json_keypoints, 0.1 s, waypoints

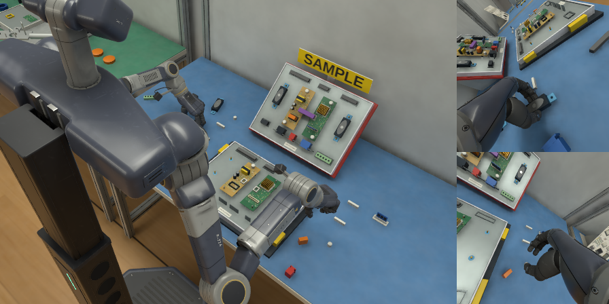R 417 -403 953, 0 0 -100, 98 -21 0, 25, tips 15 27 124, 24 67 125, 6 67 125, -10 40 66, -21 39 59. L 539 226 823, 0 0 -100, -16 99 0, 23, tips 16 -29 124, 24 -66 125, 7 -66 125, -10 -40 59, -21 -40 54. Base. Camera -307 -677 1978, 52 44 -73, 65 -76 1
{"right": {"points": [416.7, -402.5, 1072.6, 395.1, -397.7, 952.5, 439.1, -407.3, 952.7], "thumb": [15.4, 26.8, 124.4], "index": [23.9, 66.9, 124.9], "middle": [6.2, 66.9, 124.9], "ring": [-9.8, 40.1, 66.2], "little": [-21.0, 39.0, 59.3]}, "left": {"points": [538.8, 225.8, 943.4, 535.9, 246.8, 823.4, 542.6, 204.7, 823.5], "thumb": [15.8, -28.5, 123.9], "index": [24.0, -66.3, 124.8], "middle": [7.0, -66.1, 125.4], "ring": [-9.6, -40.4, 58.9], "little": [-21.2, -39.8, 53.7]}, "base": [0.0, 0.0, 0.000]}

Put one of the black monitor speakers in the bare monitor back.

{"right": {"points": [416.7, -402.7, 1072.6, 395.0, -397.9, 952.5, 439.1, -407.5, 952.7], "thumb": [15.7, 26.8, 124.1], "little": [-21.6, 39.1, 59.5]}, "left": {"points": [539.1, 226.0, 989.7, 537.0, 240.0, 869.7, 541.3, 212.1, 869.7], "thumb": [17.3, -49.4, 117.3], "index": [22.7, -57.0, 122.2], "middle": [6.2, -54.5, 121.2], "ring": [-10.0, -41.5, 56.0], "little": [-21.5, -41.4, 51.0]}, "base": [0.7, -0.2, 0.001]}
